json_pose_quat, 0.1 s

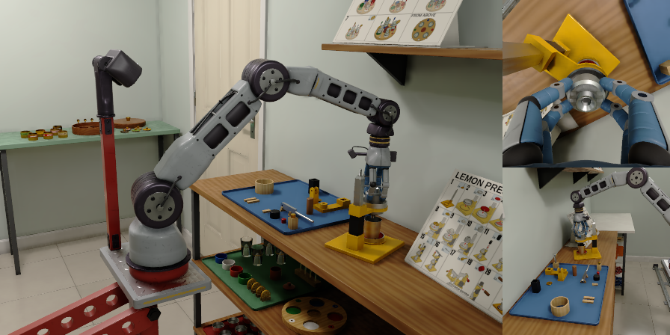R 944 -144 983, -3 -1 -100, 55 83 -2, 37, tips 19 -26 146, 18 27 146, -18 28 146, -18 -28 146. Base. Camera -102 -1180 1449, 49 83 -26, 86 -50 1
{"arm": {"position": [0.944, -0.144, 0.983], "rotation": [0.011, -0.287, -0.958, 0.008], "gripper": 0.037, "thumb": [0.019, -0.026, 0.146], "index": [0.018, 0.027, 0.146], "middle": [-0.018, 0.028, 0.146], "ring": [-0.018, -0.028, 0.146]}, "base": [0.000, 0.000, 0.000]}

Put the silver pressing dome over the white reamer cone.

{"arm": {"rotation": [0.011, -0.292, -0.956, 0.008], "gripper": 0.038, "thumb": [0.019, -0.027, 0.146], "index": [0.018, 0.028, 0.146], "middle": [-0.018, 0.029, 0.146], "ring": [-0.018, -0.029, 0.146]}}
